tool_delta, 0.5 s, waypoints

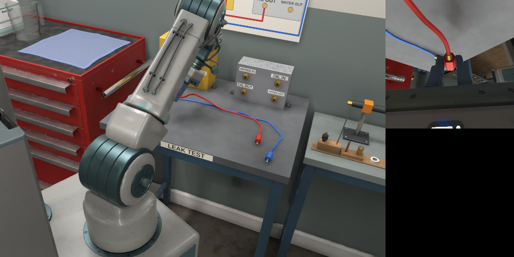R -34 565 1028, -47 85 -22, 44 2 -90, 19. Base. Camera 654, 3 56 83, 100 -5 0

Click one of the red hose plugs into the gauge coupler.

R524459479537501561481 B500500500
